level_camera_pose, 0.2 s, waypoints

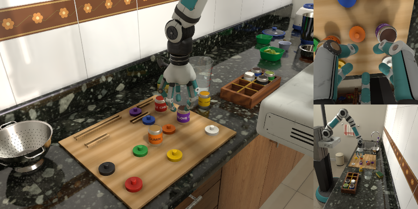R 62 484 838, 0 100 0, 96 0 -28, 56, tips 0 -36 147, 34 -11 147, 21 29 147, -21 29 146, -34 -11 147. Base. Camera 1463, -2 50 86, 100 3 0
R515621460500600500596500472056t500500500i500500500m500500500r500500500l500500500 B500500500

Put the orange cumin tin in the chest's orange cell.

R503622450500600500594500466057i499501500m501501500l499499500
